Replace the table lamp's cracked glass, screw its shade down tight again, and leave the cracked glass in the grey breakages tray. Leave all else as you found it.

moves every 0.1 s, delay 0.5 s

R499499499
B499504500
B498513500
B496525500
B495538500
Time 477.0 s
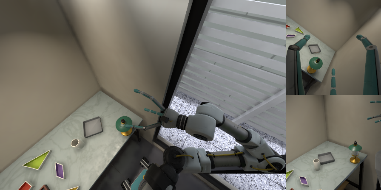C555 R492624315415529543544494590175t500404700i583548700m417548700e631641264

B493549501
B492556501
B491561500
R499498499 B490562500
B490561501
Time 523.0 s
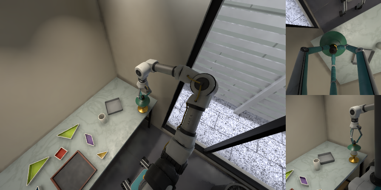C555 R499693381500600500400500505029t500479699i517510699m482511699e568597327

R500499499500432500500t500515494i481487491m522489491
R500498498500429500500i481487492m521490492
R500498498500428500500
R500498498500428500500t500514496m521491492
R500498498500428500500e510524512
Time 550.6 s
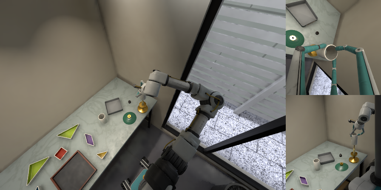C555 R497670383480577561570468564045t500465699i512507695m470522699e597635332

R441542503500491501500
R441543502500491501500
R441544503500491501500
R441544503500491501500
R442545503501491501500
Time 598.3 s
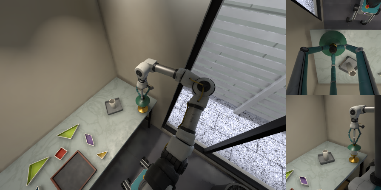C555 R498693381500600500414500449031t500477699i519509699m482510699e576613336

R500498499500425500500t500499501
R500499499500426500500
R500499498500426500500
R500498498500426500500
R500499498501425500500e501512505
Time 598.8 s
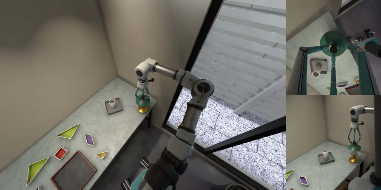C555 R499693381500600500499500400036t500475699i522512699m479512699e578618338

R500498498501425500500
R500499498500425500500
R500498498500425500500
R500498499500425500500e501511504
R501499499500425500500
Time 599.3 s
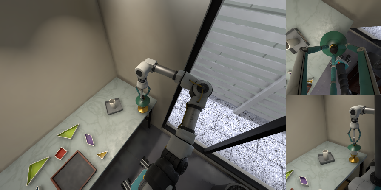C555 R498693381500600500585500447038t500474700i522512699m479513700e578622340

R501499499500426500500
R500499498500426500500
R500498498500426500500
R500499498500425500500
R500499498500425500500e501509503
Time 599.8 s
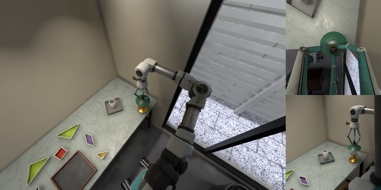C555 R498693381500600500589500546038t500474700i522512699m479513700e578625341

R500498498500429500500t500504500i498500501m503498500
R500498498500448500500t500509500i493497501m507495500
Rt500512500i490495500m510494500
Rt500503499i497498499m503498499
R500499499500496500500t500507497i493496497m509495496
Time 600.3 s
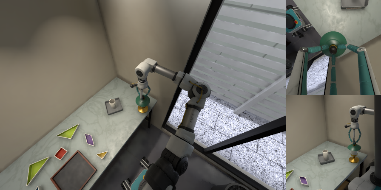C555 R499693381500600500507500600038t500474700i522512699m479513700e579627342

Rt500513494i486492493m517490492
Rt500517494i482489492m521488491
Ri483491493m520489492
hold
Rm519488492
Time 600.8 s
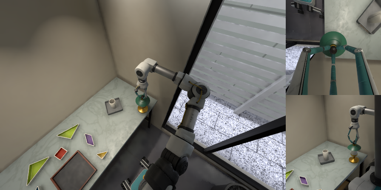C555 R499693381500600500454500589025t500481700i516509699m483510700e579629342

hold
R499498499500503500500t500517494i480491492m522486491
R500498499500520500500t500519493i478490491m524485489
R500498499500540500500
R500498499501556500500e502500499
R500498499501564500500i477490491
R500499499501567500500
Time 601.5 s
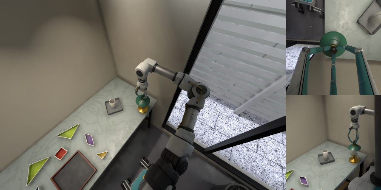C555 R499693381500600500453500588021t500483699i514507698m485509699e579629342

R500499498500567500500
R500499498500568500500
R500499498500568500500t500515495i481493493m520485491e500500500
R500499498500568500500t500512497i484495495m516487494
R500499498500567500500t500514496i481493494m518486492
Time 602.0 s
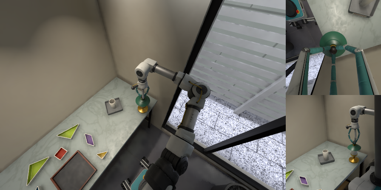C555 R499693381500600500502500600021t500483698i514507698m485509699e579628342

R500500498500567500500t500512496i484494494m516487493
R500500498500567500500t500514495i481493493m519486491
R500500498500568500500t500516495i479491492m521484491
R500500498500568500500t500518494i476490490m524482489e500497499
R500500498500568500500
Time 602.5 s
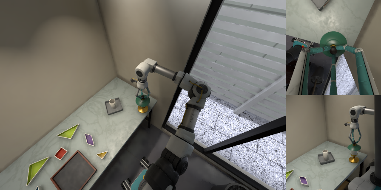C555 R499693381500600500582500558021t500483698i514508698m485510699e579627342

R500500498500567500500
R499501497500567500500
R499501497500567500500e499495498
R499501498500565500500
R499501498500561500500
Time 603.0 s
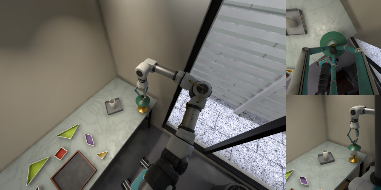C555 R499693381500600500595500469021t500484698i514508698m485510699e578624340

R499501498500556500500
R499501498500551500500e499497499
R499502498500546500500i475492491m523482489
R499502498500540500500
R499502498500528500500
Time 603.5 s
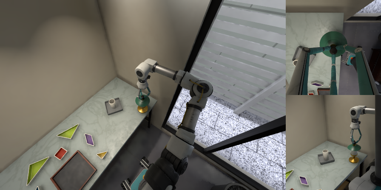C555 R498694381500600500533500406020t500484698i514508698m485509699e577621339

R499502499500516500500
hold
hold
hold
Ri474494490m522481489
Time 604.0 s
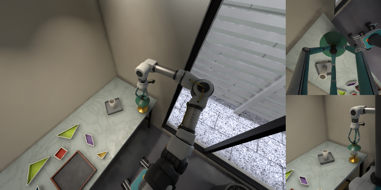C555 R498694381500600500465500406020t500484698i514508698m486509698e577618338

R499501499500501500500
R499501499500509500500
R499502499500518500500
R499502498500525500500
R499502498500526500500i473495490m521480489
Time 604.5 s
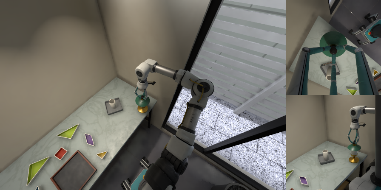C555 R498694381500600500452500412020t500484698i515507698m486510698e577617338

R499501499500520500500e500502501
hold
hold
hold
hold
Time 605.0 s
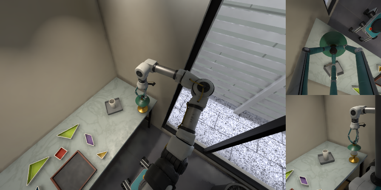C555 R498694381500600500440500420020t500484698i515507698m486510698e576616338

Ri473497490m521479489
R499502499500501500500
R499502499500506500500
R499502499500511500500
R499502499500515500500
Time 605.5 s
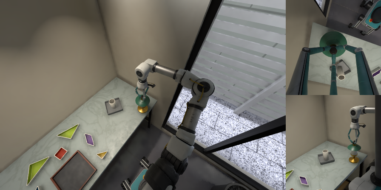C555 R499694381500600500427500432020t500484698i515507698m486510698e576616337

R499502499500516500500i472498491m520478489
R499502499500512500500
hold
hold
hold
hold
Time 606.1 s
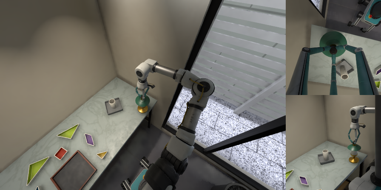C555 R498694381500600500419500441020t500484698i515507698m486510698e576615337

R499502499500501500500t500513496i478499494m516485493
Rt500504499i492500498m505494498
Rt500499500i500501500m499500500
Rt500499500i501501500
Rt500499500i501502500m498501500
R500499499t500499500i501502500m498501500
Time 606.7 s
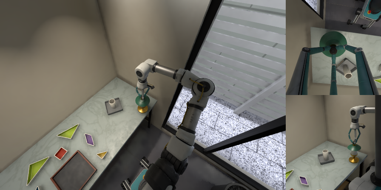C555 R498694381500600500415500447020t500484698i515507698m486510698e576615337

R500490498501499500500t500495500i504504500m495503500
R501480496502498500500t500496500i503503500m497501500
R502468490506495501500t500492501i507505501m492503501
R505461483510492501500t500496501i503502501m496501501
R506461477515489502500t500492501i507504501m492504501e529501483
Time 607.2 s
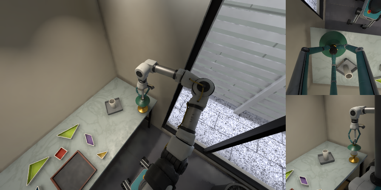C555 R499695381500600500414500448026t500481699i518508698m484511698e576615337

R508465474517487502500t500497500i502502500m497501500
R508470472519486502500t500493500i506504500m493503500
R508472472519486502500t500498500i502501500m498501500
R508473472519485502500t500493500i506504500m494503500
R509475472519485501500t500498500i502502500m498501500
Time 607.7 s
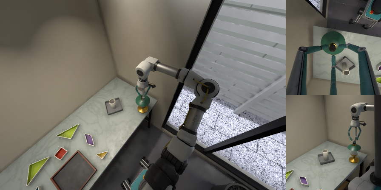C555 R499685378499600507418503443042t500472700i524513699m477514699e579613334

R508477475517487501500t500493500i506504500m494504500
R507481478515489501500t500493500i507504500m494504500
R504486485510493501500i506503500
R502492492505496500500
hold
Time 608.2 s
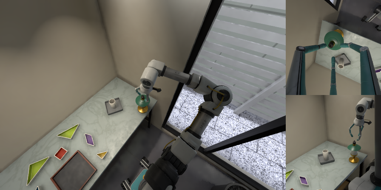C555 R502673370492595531430517431059t500464700i531518699m469518699e592616327

hold
R500499498m499500500
hold
hold
hold
